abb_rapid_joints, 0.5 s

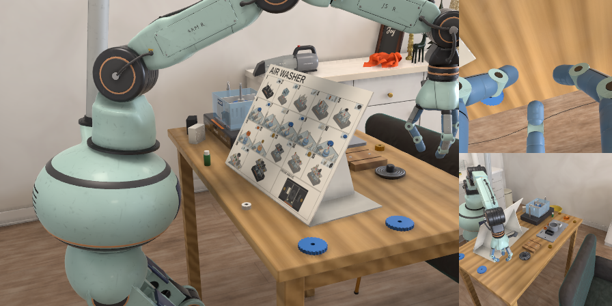R joints 27 50 53 4 69 22, 575 -296 129, 0 0 -100, 64 -76 0, 39, tips 0 -27 147, 24 14 147, -24 14 146. Torso joints 259. Base. Camera -146 -1126 496, 28 90 -34, 95 -31 -4
MoveAbsJ [26.8,50.2,53.2,4.3,69.0,21.8], vmax, fine, tool0;
g_MoveTo 39.0;
Set_thumb [0.0,-27.4,146.5];
Set_index [24.0,14.0,146.7];
Set_middle [-23.7,13.8,146.4];
Set_torso [259.4];
Set_base [0.0,0.0,0.0];

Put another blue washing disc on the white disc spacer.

MoveAbsJ [34.9,45.0,72.7,6.2,55.2,12.8], vmax, fine, tool0;
Set_thumb [0.0,-27.3,146.5];
Set_index [23.9,13.9,146.4];
Set_middle [-23.9,14.0,146.5];
